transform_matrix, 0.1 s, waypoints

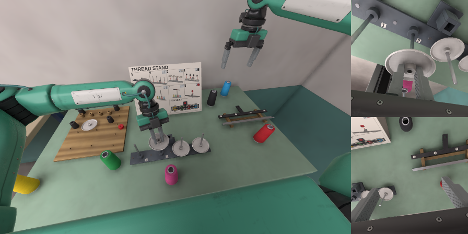R 585 -352 1102, 0 0 -100, 0 -100 0, 110. L 397 14 899, -41 -11 -91, 27 -96 -1, 19. Base. Camera 133 -14 1321, 66 -11 -74, -16 -99 0
right matrix: 1.000 0.000 -0.002 0.585 0.000 -1.000 0.001 -0.352 -0.002 -0.001 -1.000 1.102; gripper: 0.110
left matrix: 0.872 0.268 -0.409 0.397 0.246 -0.963 -0.107 0.014 -0.423 -0.007 -0.906 0.899; gripper: 0.019
base: 0.000 0.000 0.000

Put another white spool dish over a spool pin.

right matrix: 1.000 0.000 -0.001 0.585 0.000 -1.000 0.000 -0.351 -0.001 0.000 -1.000 1.102
left matrix: 0.873 0.269 -0.408 0.397 0.242 -0.963 -0.117 0.014 -0.424 0.003 -0.906 0.862; gripper: 0.000
base: 0.000 0.000 -0.001
